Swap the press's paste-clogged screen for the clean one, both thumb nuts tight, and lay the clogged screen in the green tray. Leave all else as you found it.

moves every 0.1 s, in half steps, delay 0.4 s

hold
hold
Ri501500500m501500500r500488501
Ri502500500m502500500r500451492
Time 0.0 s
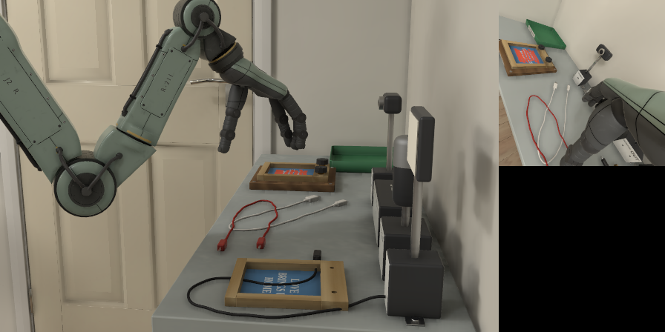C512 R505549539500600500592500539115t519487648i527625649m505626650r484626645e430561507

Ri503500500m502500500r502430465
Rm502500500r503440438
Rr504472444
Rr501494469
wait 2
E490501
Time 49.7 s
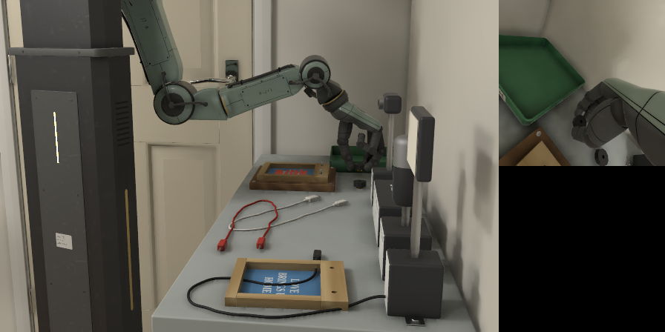C512 R568582631500600500599500516019t520537648i531575650m507575650r486551568e455541629

hold
Rt500516495i498491497m500492496r500501499
R500502500t500505499i499497499m500497499r500501500
Rt500499500i500501500m500501500r500499500
Rr500499501
Ri500501500m500501500
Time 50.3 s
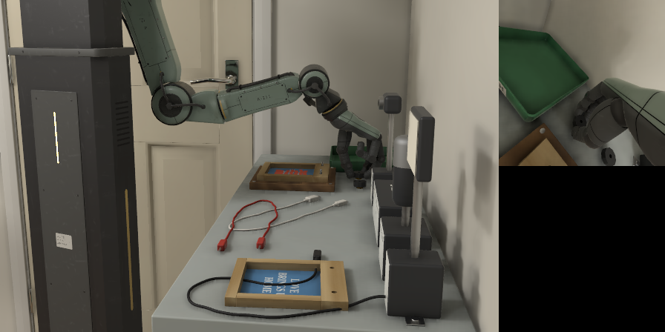C512 R568585631500600500599500516019t520537648i531575650m507575650r486551568e454541629

Rt500500499i500501500m500501500
Rt500498500i500503500m500503500
Rt500493500i500508500m500507500r500499503
R500496500t499489501i499511500m501511500r500499506
R500490500t499488500i499511500m501511500r500499507
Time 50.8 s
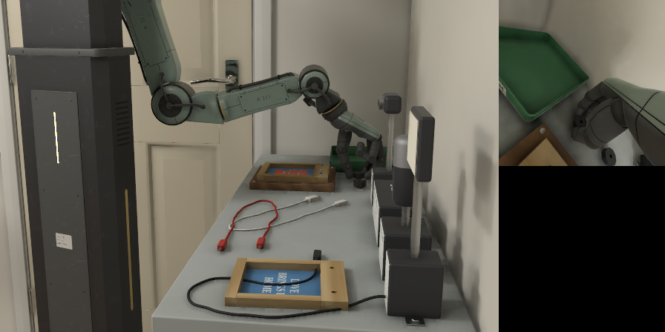C512 R568585631500600500599500516024t520535648i531577650m507577650r486551568e454541629

R500474500r500499507
R498458499t500496500r500499505
R489448495500504500500r500499504
R475450491500508500500r500500502
R445468481502520501500
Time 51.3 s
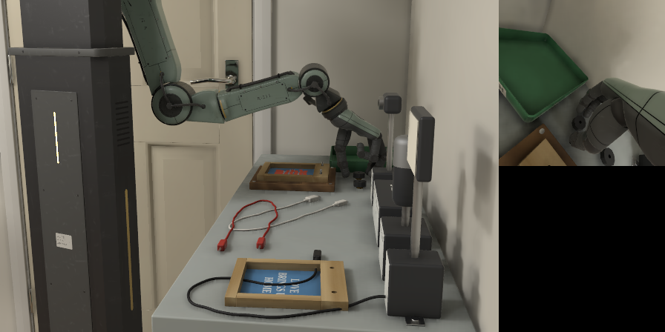C512 R568582631500600500599500516049t519522649i531590650m508590650r486549576e454541629

R418488473501530503500
R409498472499534502500
R415504473499532502500
R447516482499520502500
R478528493
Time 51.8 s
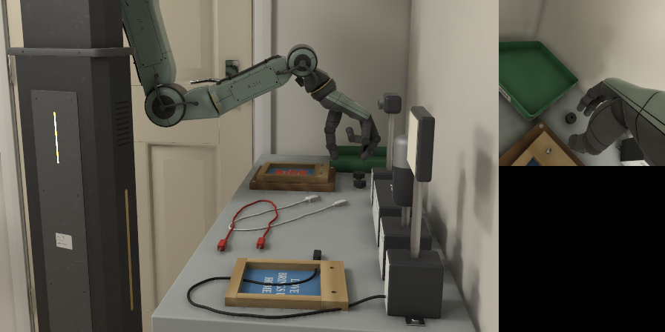C512 R557572627500600500600500502051t519521649i530591650m508591650r486548580e445543630

R494522498499502502500
hold
R500500500
hold
R500502500t500502500i500498500m500498500
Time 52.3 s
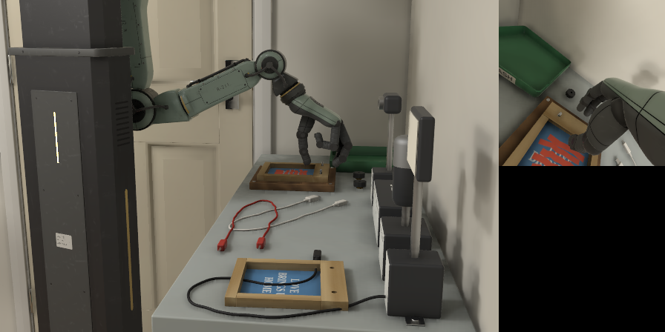C512 R544576623500600500599500485051t519521649i530591650m508591650r486548580e432545631

R500514500t500506500i500494500m500495500
R500526500t500509500i500491500m500491500
R500522500t500511500i500489500m500490500
R499512502t500511500i500489500m500489500
Rt500507500i500495500m500489500
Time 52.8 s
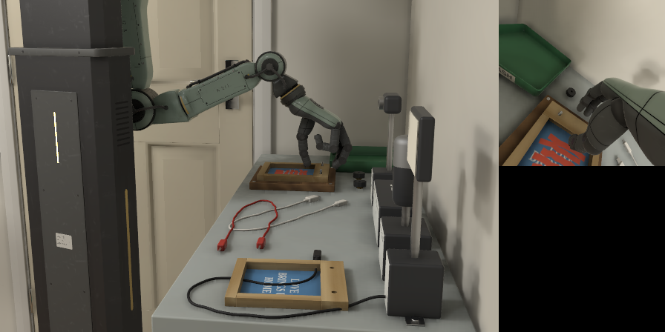C512 R544577623500600500599500485047t519523649i530589650m508589650r486548580e431545631

Rt501512497i499493498m500495498r500500499
Rt503527491i498487495m499489494r500500496
Rt504538485i498482493m499484491
Rr500500496
R500502500t505538486i498479494m499481493r500500497
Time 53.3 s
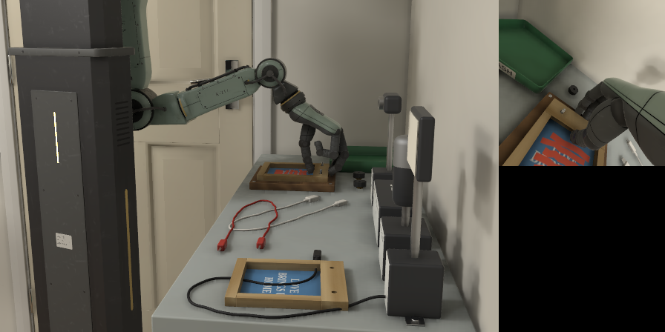C512 R544580623500600500599500485032t519529650i531580651m508580651r486548579e431545631

Rr500500497
R500500500r500501497
R500496500
R500490500r500501497
R500476500
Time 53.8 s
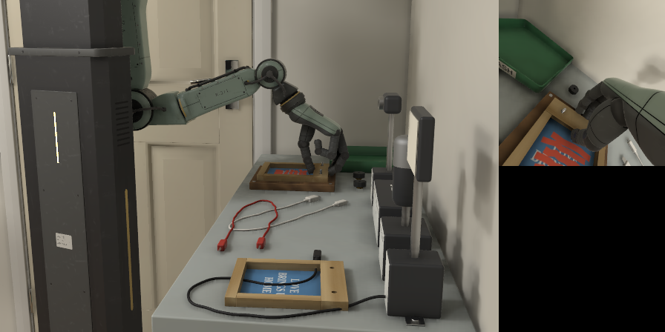C512 R544580623500600500599500485029t519531649i531580650m508580650r486549574e431545631

R500466500r500501497
R500466500
R500472500
R500482500r500501499
hold
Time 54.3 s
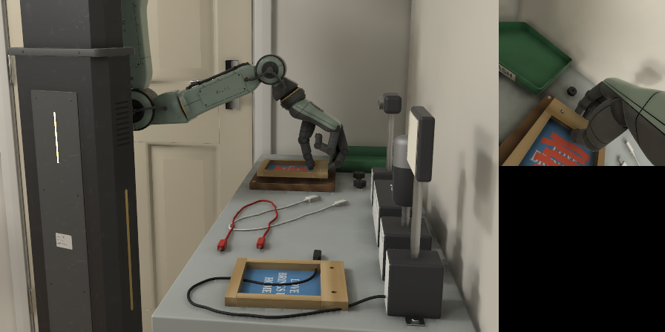C512 R544576623500600500599500485029t520531649i531580650m508580650r486550569e432545631

hold
hold
R510500518500486500500
R523500539500474500500
R533502552500462500500
R541502562502454501500
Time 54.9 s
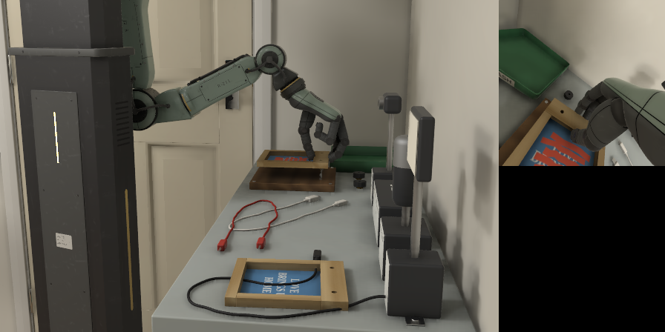C512 R544572623500600500599500485029t519531649i531579650m508580650r486551568e433544631

R544502569502450501500
R545502574500448500500
R545502574500448500500
R545500574503448499500
R546500573503446499500
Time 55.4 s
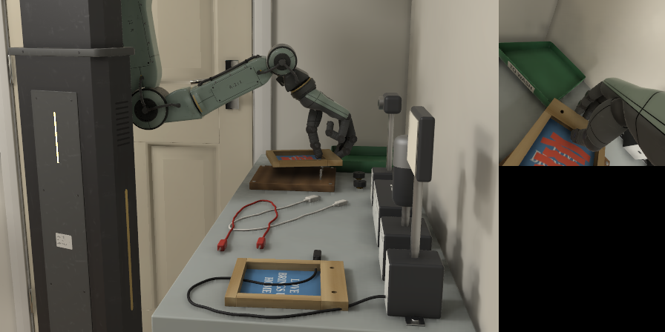C512 R552573636500600500598500518029t519531649i531579650m508580650r486551568e444543631

R546502573503446499500
R545502574502448501500
R545500574500448500500
R544500572501448498500
R543500570503450499500
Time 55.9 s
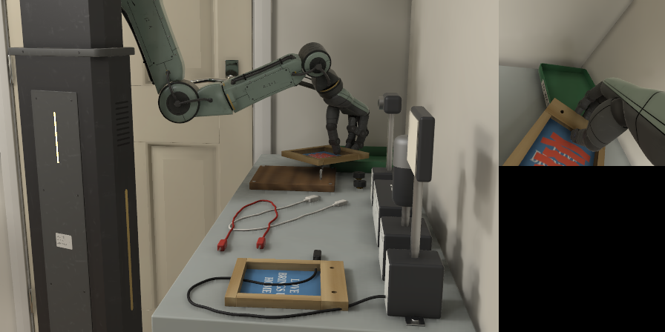C512 R565573657500600499577501564029t519531649i531579650m508580650r486551568e464538632

R540500564502454501500
R537500557500458500500
R528500545501468498500
R519498534501478498500
R510498518501488498500
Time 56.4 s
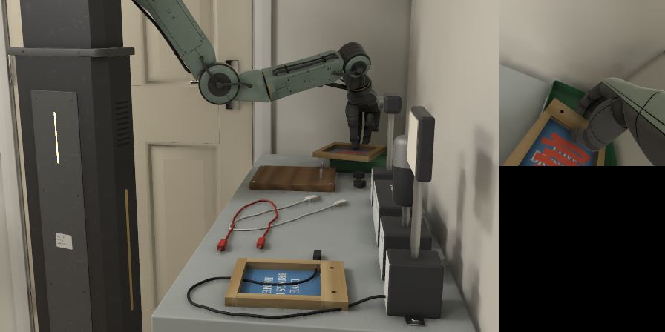C512 R577574677499600500538500593029t519531649i531579650m508580650r486551568e488525638

hold
R500500500500500500500
hold
hold
R498516499
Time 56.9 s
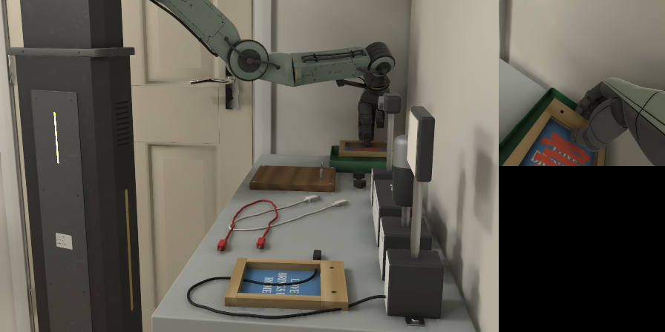C512 R583574686500600500515500599029t519531649i531579650m508580650r486551568e498516642

R498532499
R500534500
R502528501
R500522500
R498516499
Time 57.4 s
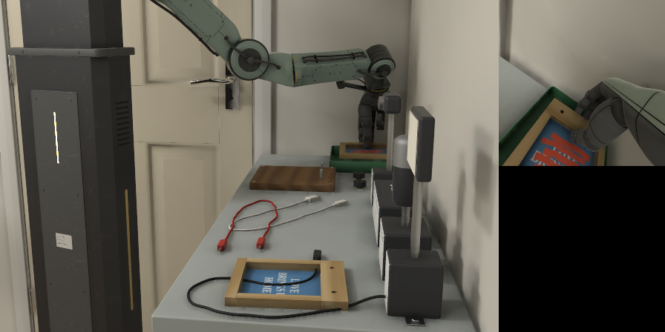C512 R583578686500600500515500599029t519531649i531579650m508580650r486551568e498515642

hold
hold
hold
hold
R499502502t502520495i498489497m500490497
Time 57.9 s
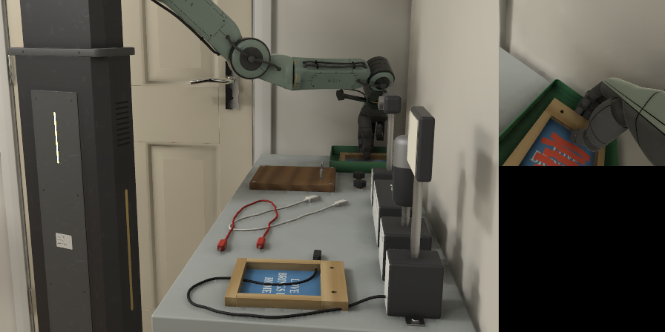C512 R583583686500600500515500599029t519531649i531579650m508580650r486551568e499515642

R499504502t499500500i500499500m500499500
R500502500t500499500i500501500m500501500
hold
Rt500501500i500501500m500501500
R500500500t500500499i500501500m500501500
R500496500t500496500i500505500m500505500r500500501
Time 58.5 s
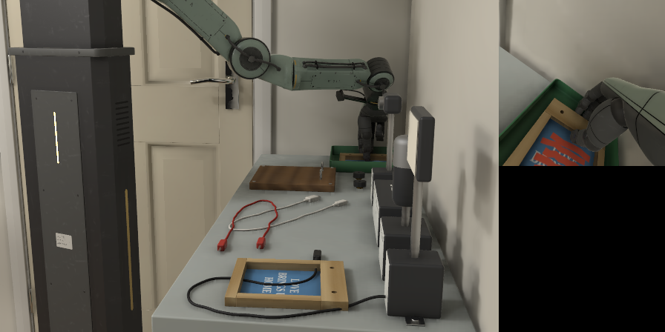C512 R583584686500600500515500599033t519528649i531580651m508581650r486551568e499515642

R500488500t501493499i500509499m500509499r500498505
R500474500t501491500i499510500m500510500r500499506
R498462499t500495500i499506500m500507500r500499506
R492452495500502500500m500502500r500499506
R484450485500506500500t500501500r500499505
R471464472500514500500t500501500r500499504
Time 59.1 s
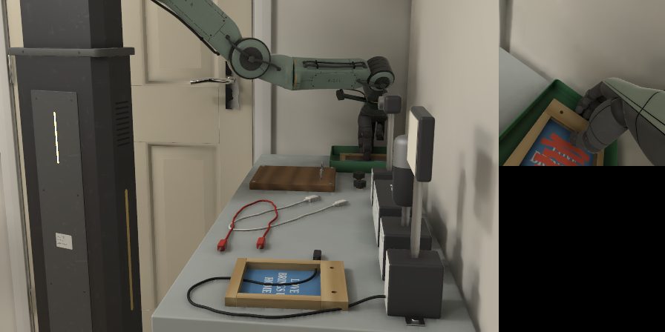C512 R583582686500600500515500599045t520524648i531588650m508588650r486550571e499515642

R457482460502522501500
R449490453501526503500
R444492447499528502500r500500501
R438494441499530502500
R431494434499534502500
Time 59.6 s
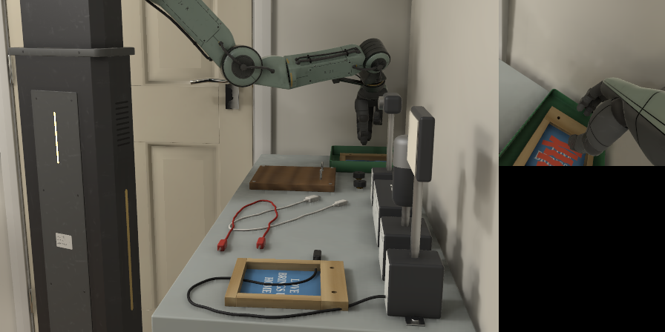C512 R578571682501600500523500597052t520521649i531592650m508592650r486549579e489524639

R429492430500536500500
R431492434499532502500
R436494440499530502500
R451496454499524502500
R467498469499516502500
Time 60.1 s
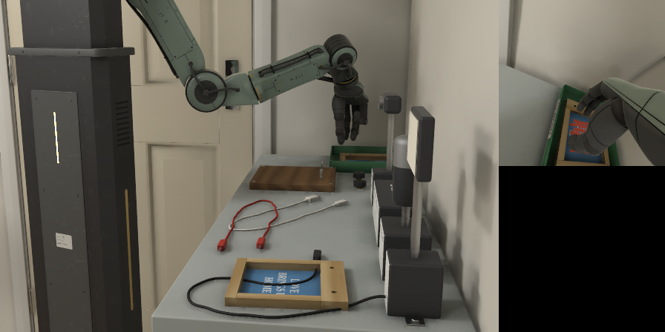C512 R561568665501600500551500586052t520521649i531592650m508592650r486549580e465538632

R485500483499508502500
hold
hold
R500500500
hold
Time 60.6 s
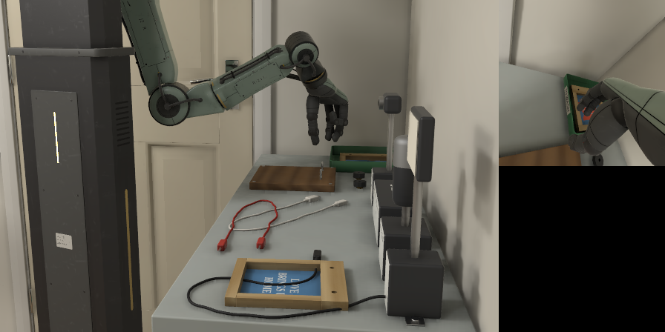C512 R547567653501600500568499573052t520521649i531592650m508592650r486549580e451542630

B495500495
B487500485
B477501472
R497498493 B467501462
R498498492 B460502455
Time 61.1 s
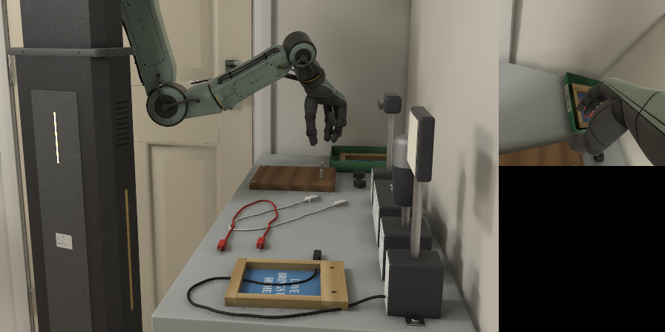C512 R547567652500600500569500573052t520521649i531592650m508592650r486549580e450542630

B455502448
R498498499500502500500 B451502443
B449503442
B450503441
B453502445
